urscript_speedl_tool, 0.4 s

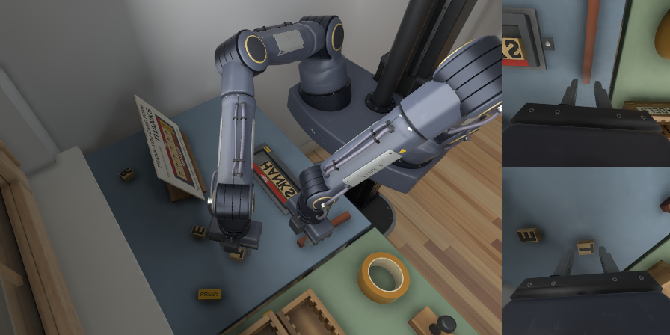R -29 801 338, 0 100 0, 98 0 -21, 48. L 136 795 370, 0 100 0, 52 0 -86, 31. Base. Camera 849, 1 81 59, 100 -1 0

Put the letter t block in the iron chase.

speedl(in_tool([0.001, 0.000, 0.040, 0.02, 0.00, 0.00]), a=5) # right
rq_move(237) # right
speedl(in_tool([0.000, 0.000, 0.000, 0.00, 0.00, 0.00]), a=5) # left
rq_move(184) # left
set_base([0.000, 0.000, 0.000])
